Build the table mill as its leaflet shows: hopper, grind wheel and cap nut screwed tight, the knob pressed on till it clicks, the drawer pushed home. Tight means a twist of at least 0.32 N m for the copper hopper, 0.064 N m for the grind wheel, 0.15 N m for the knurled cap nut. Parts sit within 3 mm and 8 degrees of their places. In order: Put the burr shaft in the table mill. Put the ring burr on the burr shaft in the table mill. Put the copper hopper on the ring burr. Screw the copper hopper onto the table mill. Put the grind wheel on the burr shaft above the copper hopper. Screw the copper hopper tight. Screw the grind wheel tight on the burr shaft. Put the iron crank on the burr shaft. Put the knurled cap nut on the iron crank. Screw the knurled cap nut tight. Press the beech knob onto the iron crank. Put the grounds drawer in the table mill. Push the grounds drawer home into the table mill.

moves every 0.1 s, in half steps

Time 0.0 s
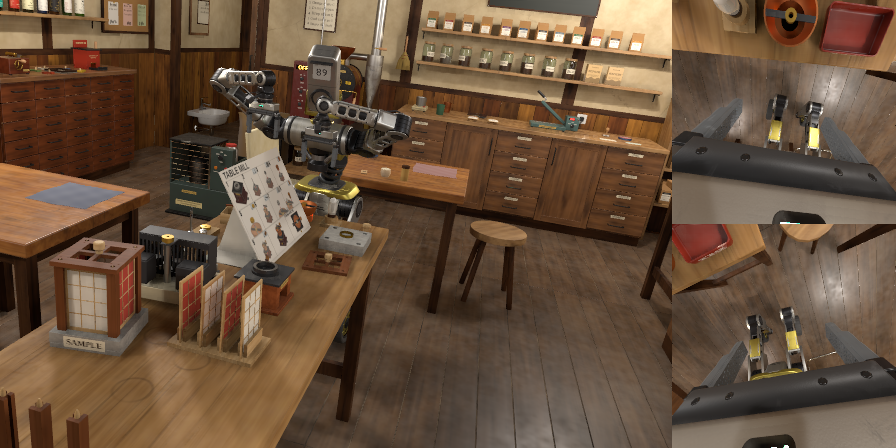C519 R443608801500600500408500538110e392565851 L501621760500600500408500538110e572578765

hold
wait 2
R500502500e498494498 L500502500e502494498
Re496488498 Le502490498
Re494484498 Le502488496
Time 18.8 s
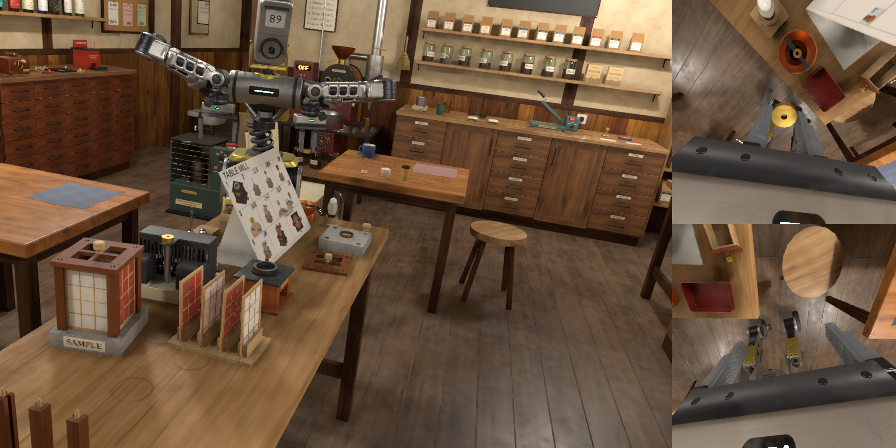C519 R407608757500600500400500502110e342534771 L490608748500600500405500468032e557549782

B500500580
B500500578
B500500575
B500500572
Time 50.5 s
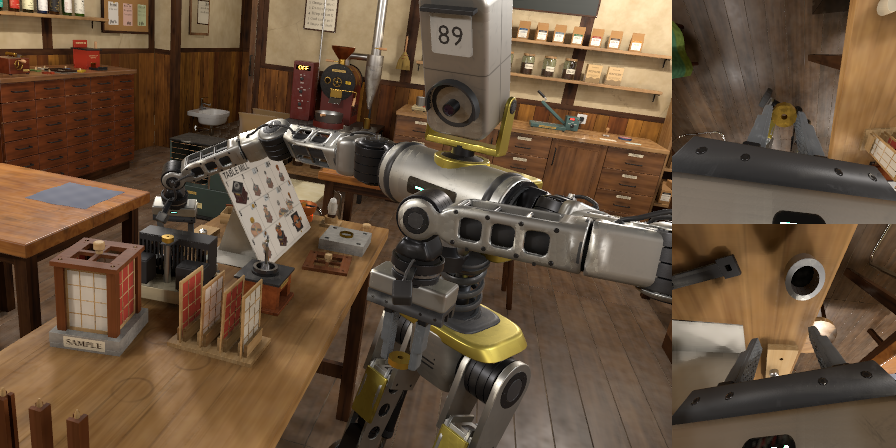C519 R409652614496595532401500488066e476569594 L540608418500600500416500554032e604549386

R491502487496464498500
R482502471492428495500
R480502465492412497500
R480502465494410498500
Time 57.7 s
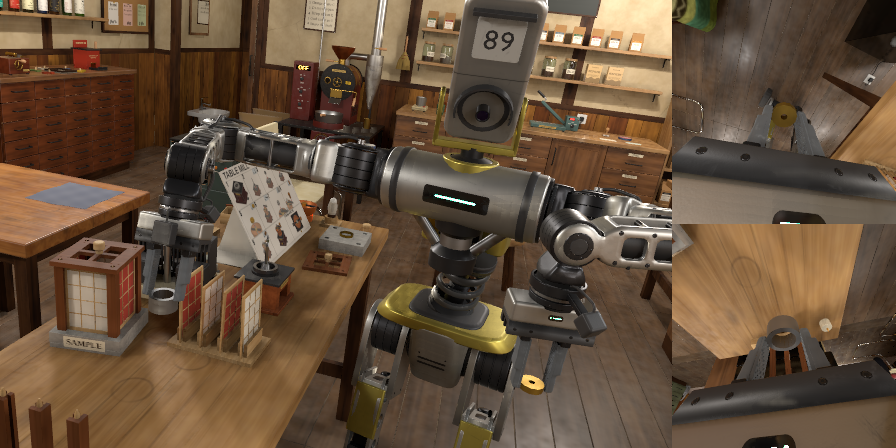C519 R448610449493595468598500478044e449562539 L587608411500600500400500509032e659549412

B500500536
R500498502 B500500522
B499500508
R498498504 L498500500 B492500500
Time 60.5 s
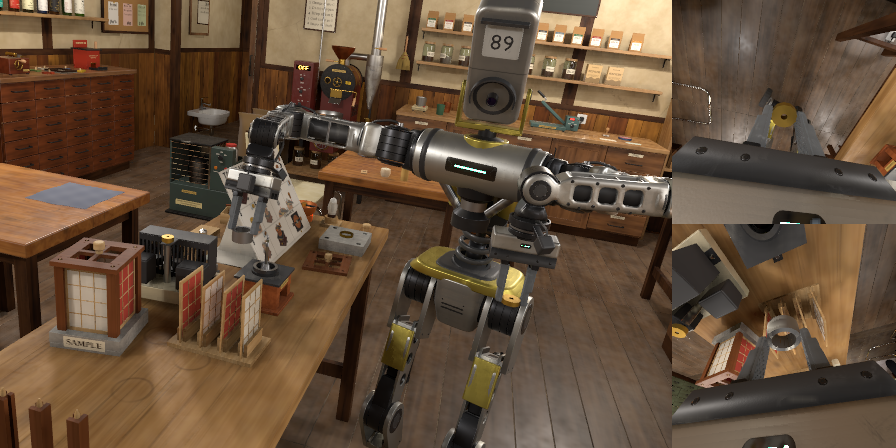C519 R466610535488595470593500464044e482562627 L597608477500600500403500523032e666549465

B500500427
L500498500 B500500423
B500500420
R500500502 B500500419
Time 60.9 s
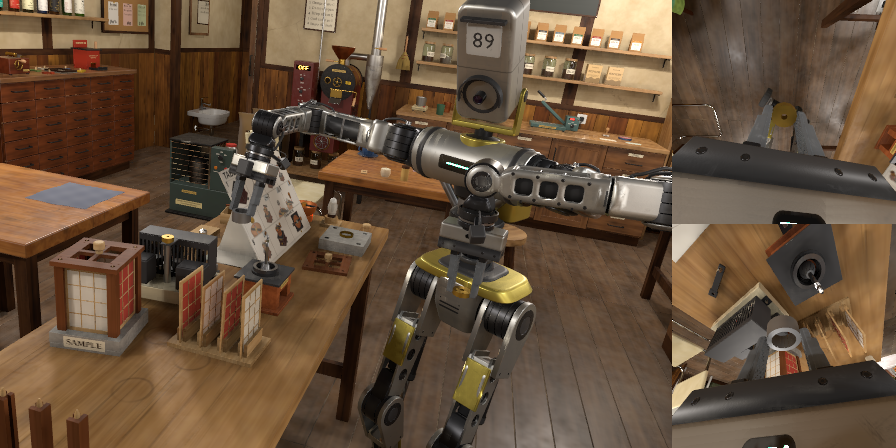C519 R460610571481595473581500442044e496562653 L572608481500600500412500547032e639549454

B500500417
L500500502 B500500416
B500500417
B500500419
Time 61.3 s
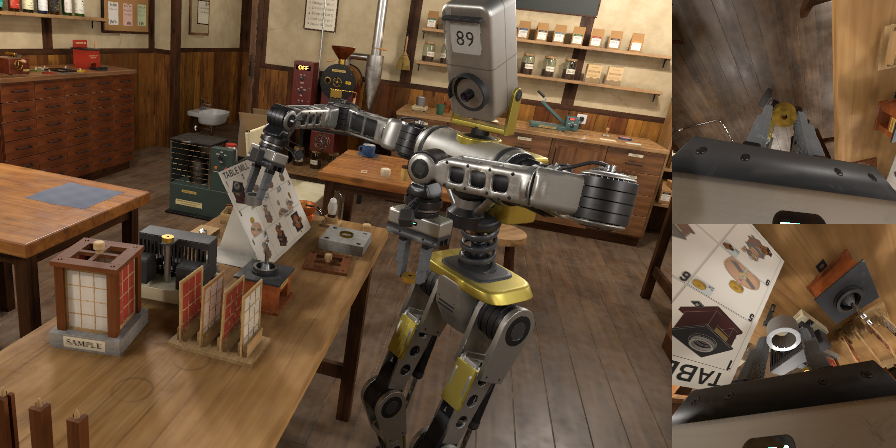C519 R463610607475594479564500423044e519562677 L550608492500600500426500567032e608549449

B500500421
B500500424
B500500429
R500498498 B500500434
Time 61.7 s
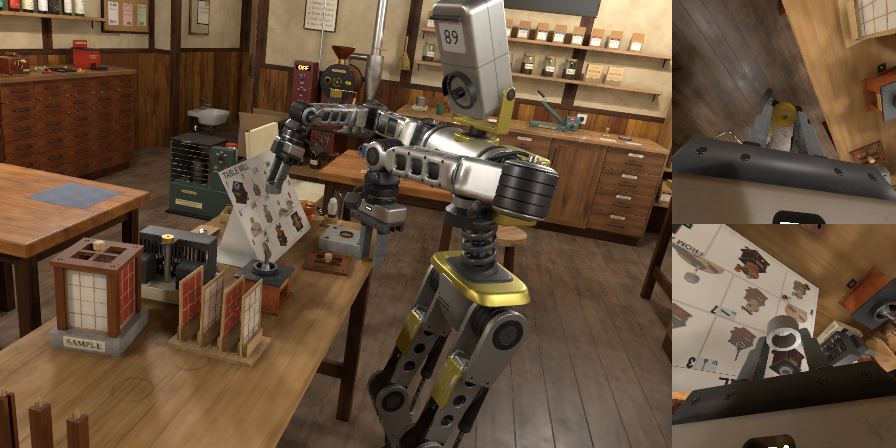C519 R472610635471595484547500412044e544562694 L534608505500600500441500581032e579549451

B500500440
B500500447
B500500454
L500500498 B500500461
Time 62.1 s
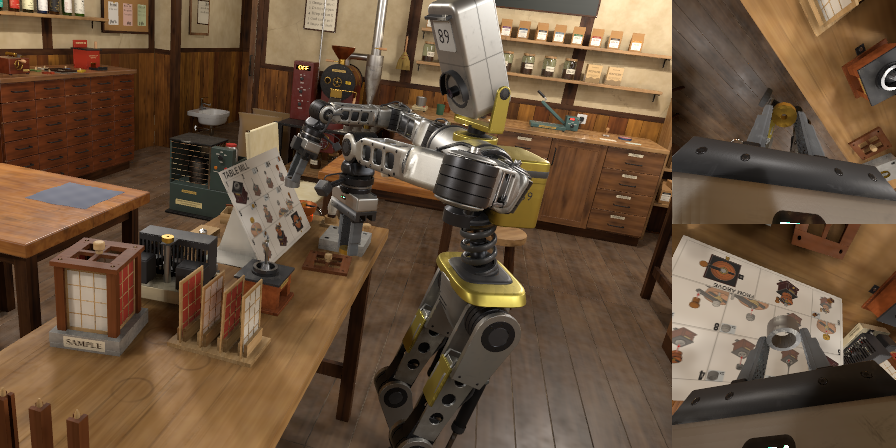C519 R485610658469595490530500405044e563562702 L522608519500600500457500590032e559549457

B500500469
R500500498 B500500478
R498500498 L502500498 B500500486
hold
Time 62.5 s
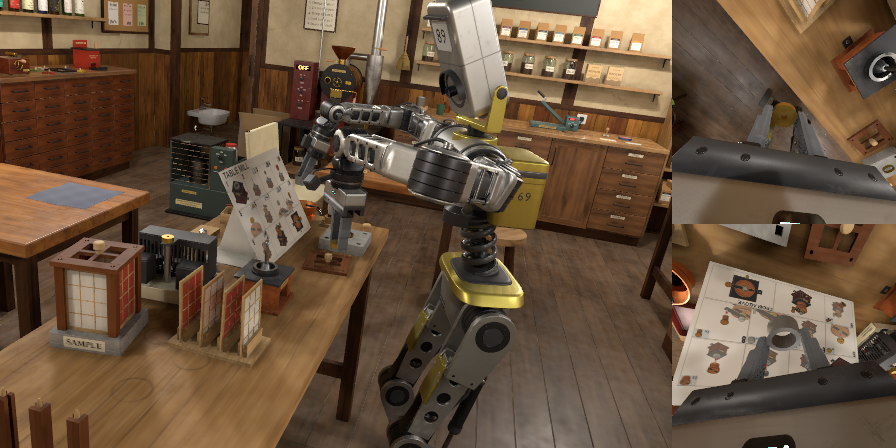C519 R491610666468595492523500403044e572562704 L518608525500600500464500593032e551549460

R500498498
hold
hold
L500498500
hold
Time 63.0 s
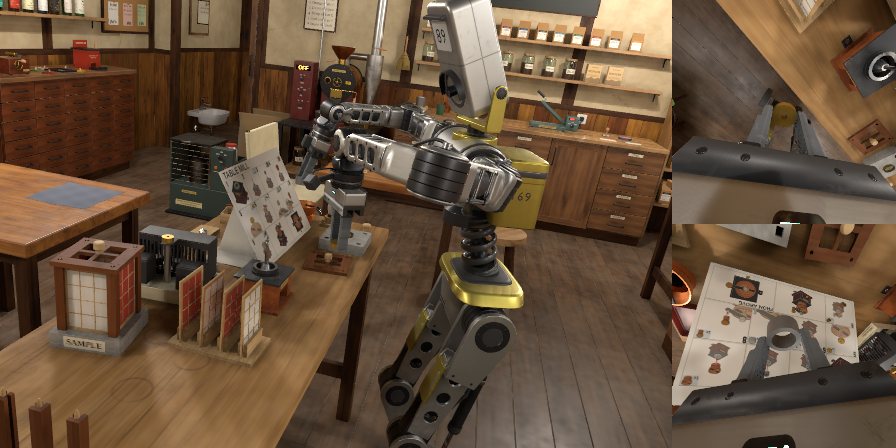C519 R491610666468595493523500403044e572562704 L518608525500600500464500593032e551549460

hold
R500498496
R496496476500494500500
R493492450502484498500
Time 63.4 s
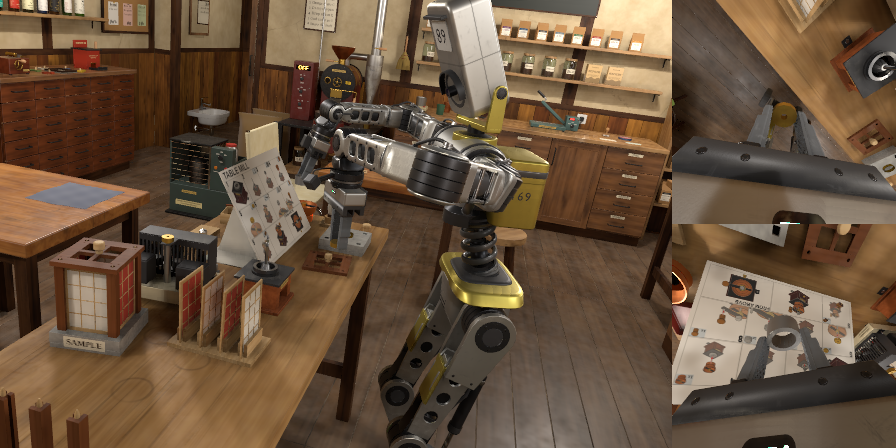C519 R491610663469595492526500403044e571562704 L518608525500600500464500593032e551549460

R488486419502476496500
R487482395502470496500
R484482381502466498500
R484480377502464498500e415476454
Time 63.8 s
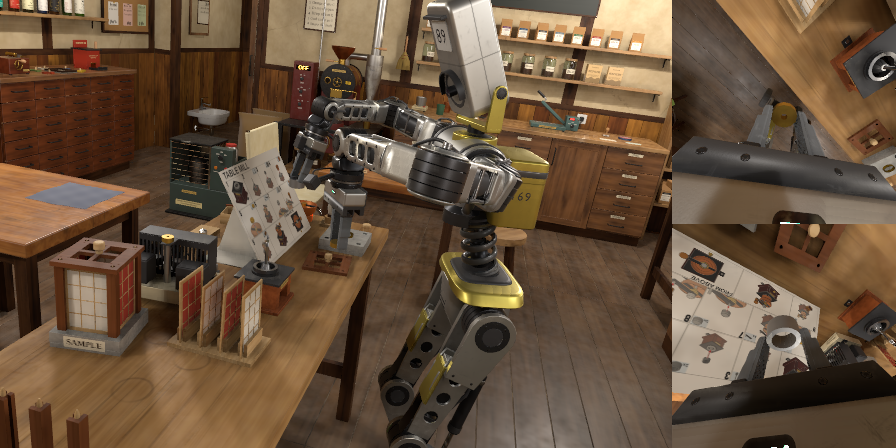C519 R488606640474596487547501412044e557559698 L518608524500600500464500593032e551549460

R484480377500464498500e416472446
R482478377500464498500e418474437
R482480377500462498500e421482431
R483480375498462500500e427480423
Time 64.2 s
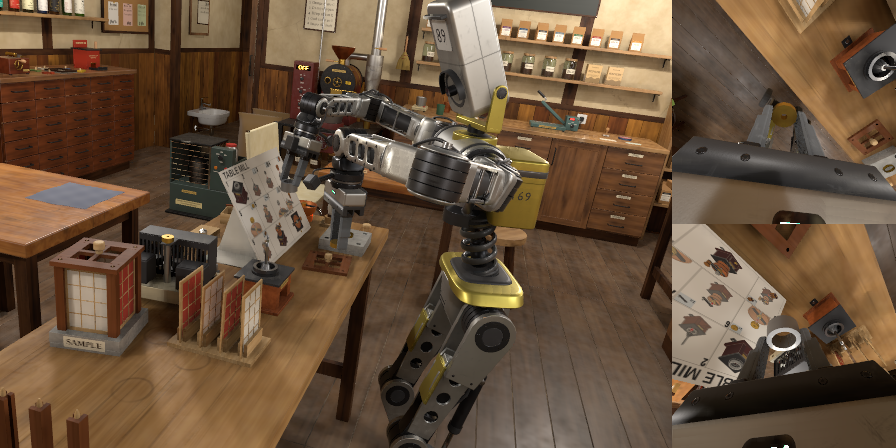C519 R484602614480596481570500428044e538554685 L518608524500600500464500593032e551549460

R483482375498464500500e432482416
R484482377498464502500
R484492377496464502500
R482506377496464502500
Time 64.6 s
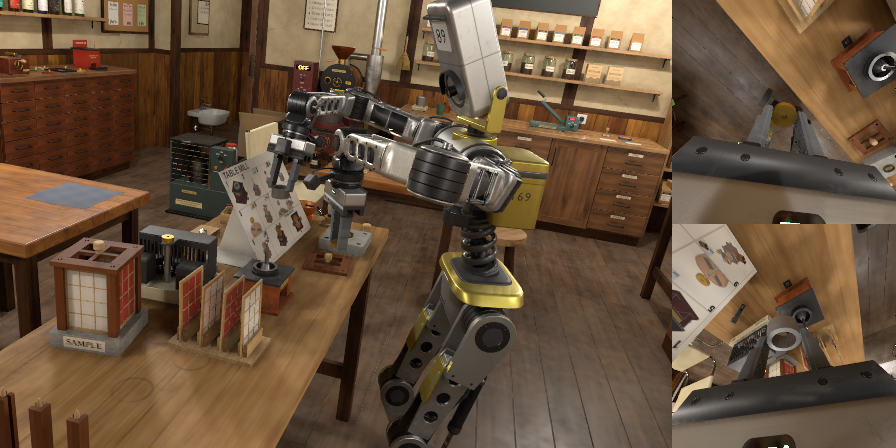C519 R480600587486596475586500449044e525551666 L518608524500600500464500593032e551549460

R484526381496464502500
R484546389496464502500
R488574415496468502500
R492596442496474502500
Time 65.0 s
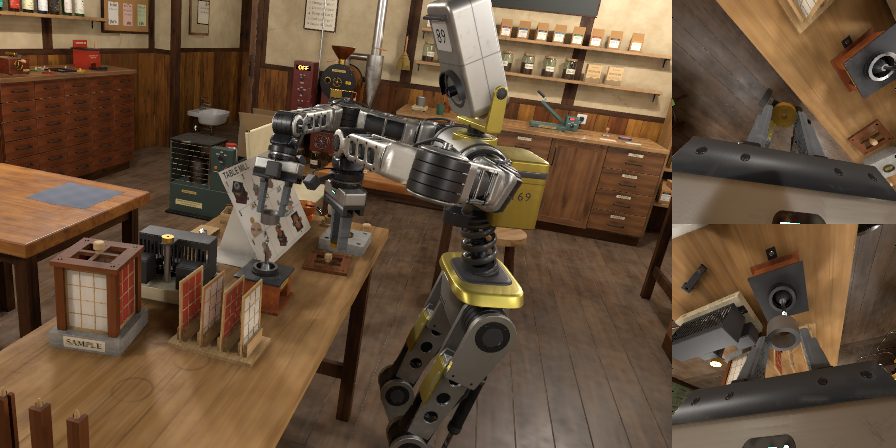C519 R477609567491595470595499470044e517558647 L518608524500600500464500593032e551549460

R494604474496486502500
R498600494
R498580504
R500552502
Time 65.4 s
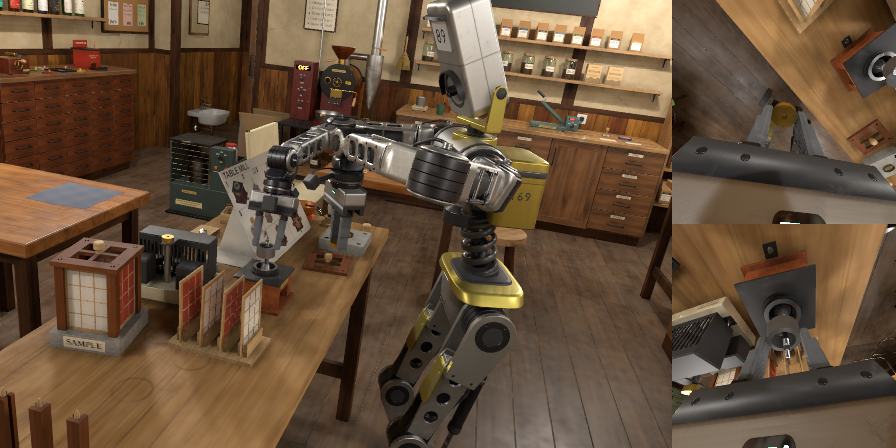C519 R477630563493594468597500476044e516569643 L518608525500600500464500593032e551549460

R500524502
hold
hold
hold
R502512500
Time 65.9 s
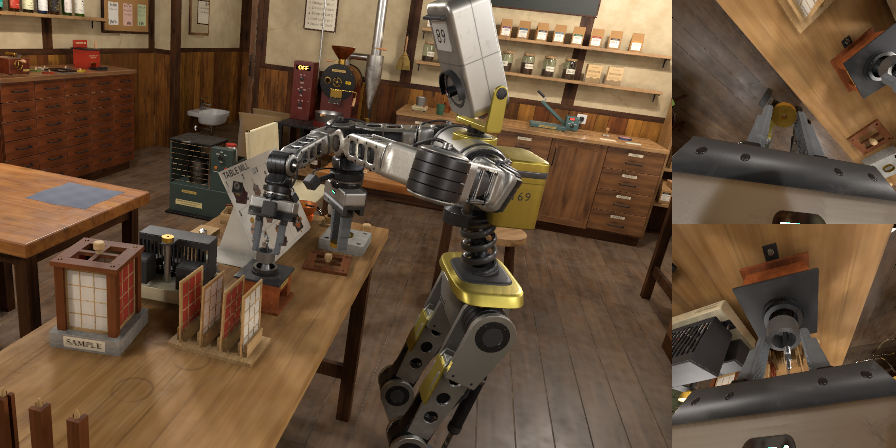C519 R477633563492595468597500476044e516571643 L518608524500600500464500593032e551549460

R506524498
R506528500
R502522500
R500522502
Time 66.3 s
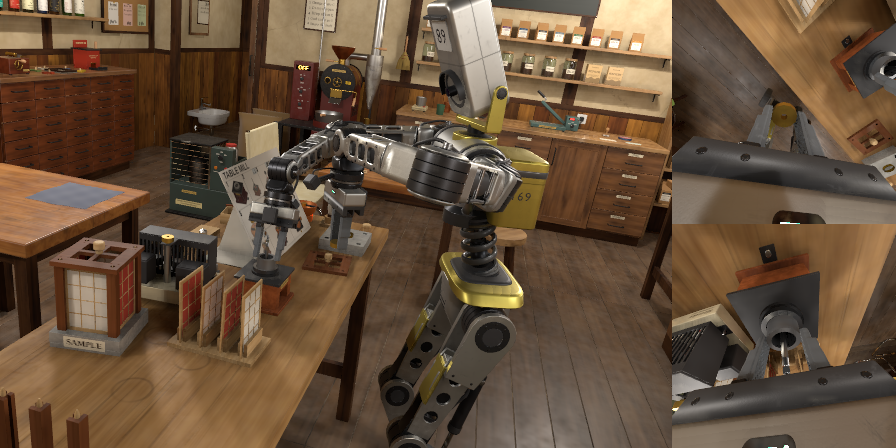C519 R477637563492594468597500476044e516573643 L518608524500600500464500593032e551549460

R500530502
R500530502
R502526502
hold
